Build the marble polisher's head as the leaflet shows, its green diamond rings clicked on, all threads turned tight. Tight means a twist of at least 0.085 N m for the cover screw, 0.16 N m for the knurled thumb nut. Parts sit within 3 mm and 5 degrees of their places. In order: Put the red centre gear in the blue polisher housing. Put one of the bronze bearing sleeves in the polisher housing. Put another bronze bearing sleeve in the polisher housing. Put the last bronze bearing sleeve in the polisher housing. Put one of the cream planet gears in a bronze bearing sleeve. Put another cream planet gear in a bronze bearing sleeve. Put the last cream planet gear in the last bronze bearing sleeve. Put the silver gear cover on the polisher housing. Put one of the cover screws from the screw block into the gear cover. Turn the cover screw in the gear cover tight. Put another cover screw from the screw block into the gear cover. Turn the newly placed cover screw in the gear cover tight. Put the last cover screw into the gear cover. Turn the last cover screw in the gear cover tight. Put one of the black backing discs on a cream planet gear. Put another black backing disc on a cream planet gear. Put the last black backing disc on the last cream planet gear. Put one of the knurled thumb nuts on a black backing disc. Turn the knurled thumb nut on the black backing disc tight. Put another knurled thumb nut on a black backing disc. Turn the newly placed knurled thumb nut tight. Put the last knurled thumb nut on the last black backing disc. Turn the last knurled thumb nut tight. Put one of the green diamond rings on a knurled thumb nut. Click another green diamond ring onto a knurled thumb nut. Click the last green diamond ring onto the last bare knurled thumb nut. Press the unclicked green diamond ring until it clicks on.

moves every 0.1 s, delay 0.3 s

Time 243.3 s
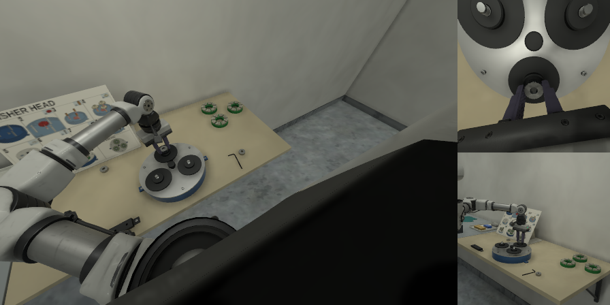C552 R429627354500600500423500436030e402566267

R500501500500533500500
hold
R500500500500502500500
hold
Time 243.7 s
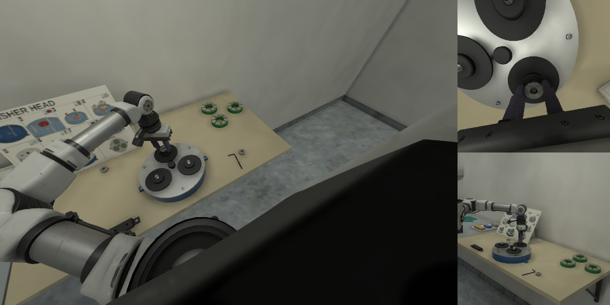C552 R429627354500600500400500506030e402568267

hold
R500501500500500500510
hold
hold
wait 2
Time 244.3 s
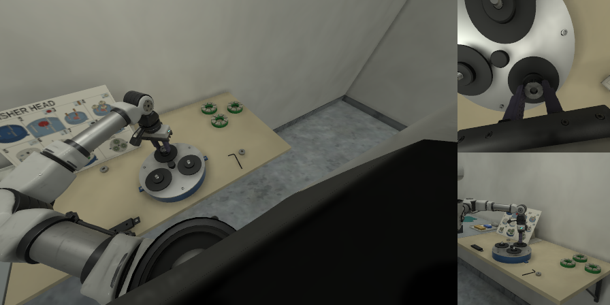C552 R429627354500600500401500511030e402568267

hold
R500499500500496500500
R500498500500477500500
R500498500500456500500
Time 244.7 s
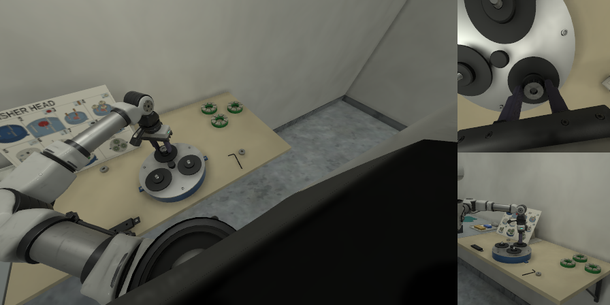C552 R429627354500600500401500511040e402568267

R500499500500446500500
R500499500500445500500
R500500500500444500500
R500500500500444500500e500499500
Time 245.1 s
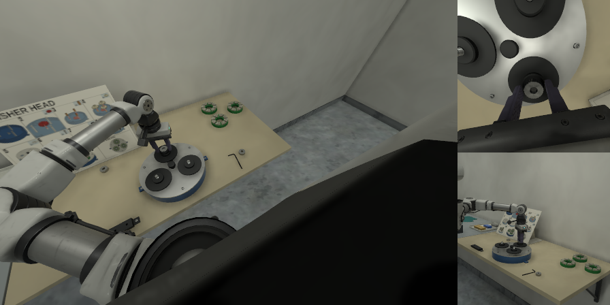C552 R429627354500600500405500468040e402567267

R500500500500444500500
R500500500500444500500
R500500500500444500500
R500500500501445500500
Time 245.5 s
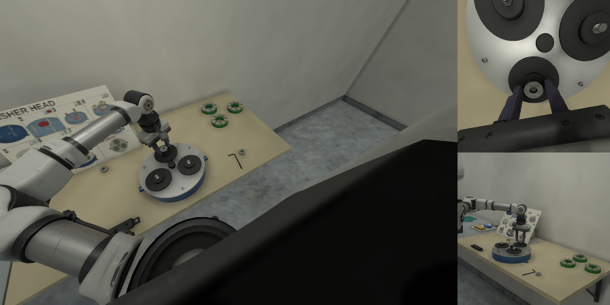C552 R429627354499600500458500409040e403565267

R500500500501445500500
R500500500500444500500
R500500500500444499500
R500500500500444500500
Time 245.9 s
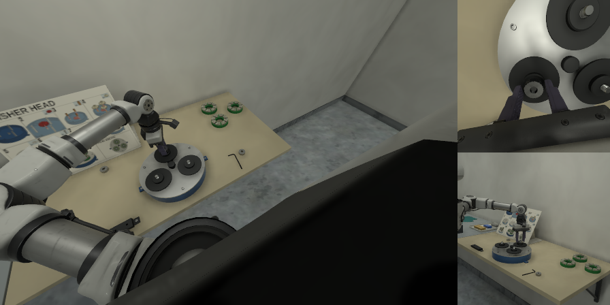C552 R429627354499600500538500407040e403563267

R500500500500444500500
R500500500500444500500
R500500500500444500500
R500500500500444500500
